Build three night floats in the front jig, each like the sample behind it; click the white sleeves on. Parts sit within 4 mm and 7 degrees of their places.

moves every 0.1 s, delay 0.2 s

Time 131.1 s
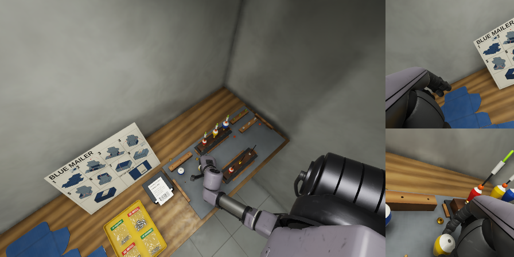C560 R512732323489599501499499600015t515524625i522565626m505544574r489540566l473538559e573652247 L393648205500600500582500443096t515512623i526395624m505394625r484394622l460398603e463645146 E446560

Rm500500497r500500497
Rm500500497r500500497l500500498
Rt501506499m500500497
hold
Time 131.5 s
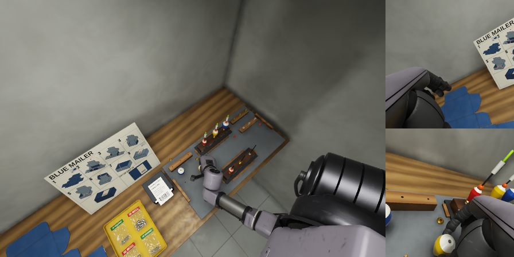C560 R512732322489599501499499600014t514525624i522565626m505544571r489540563l473538556e573652247 L393648205500600500582500443096t515512623i526395624m505394625r484394622l460398603e463645146 E446560

Rt502506499m500500498r500501498l500501499
hold
hold
hold
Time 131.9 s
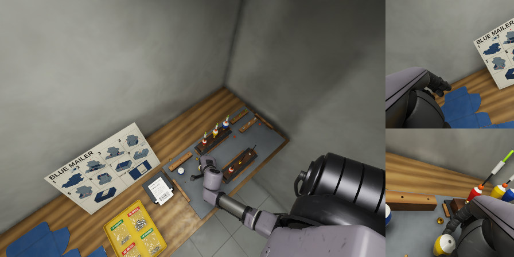C560 R512732322489599501499499600014t514525624i522565626m505544568r489540560l473538555e573652247 L393648205500600500582500443096t515512623i526395624m505394625r484394622l460398603e463645146 E446560

hold
R500493500
R500485500
R500480500
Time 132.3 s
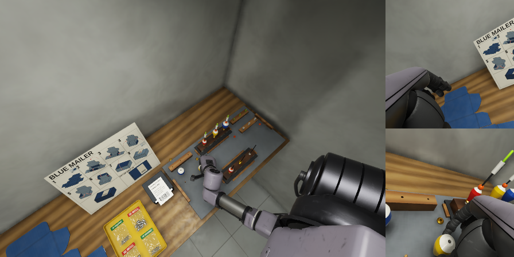C560 R512732323489599501499499600014t515525624i522565626m505544567r488541559l473539554e573652247 L393648205500600500582500443096t515512623i526395624m505394625r484394622l460398603e463645146 E446560

R501478500
R503471500500502500500
R508464501500504500500
R518462502500508500500
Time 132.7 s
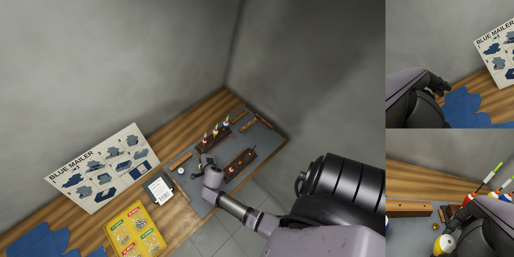C560 R512724323489599501499499600014t515525624i522564626m505544567r488541559l473539554e575651245 L393648205500600500582500443096t515512623i526395624m505394625r484394622l460398603e463645146 E446560

R529462504500511499500
R538467506500514499500
R543472507500516500500
R546476507500517500500
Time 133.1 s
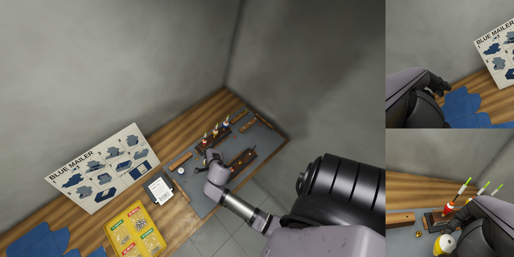C560 R520708323489599502509499600014t515525624i522564626m505544567r488541559l473539554e581649242 L393648205500600500582500443096t515512623i526395624m505394625r484394622l460398603e463645146 E446560

R546479507500517499500
R547480508500517499500
R547482508500517499500
R549484508500518499500
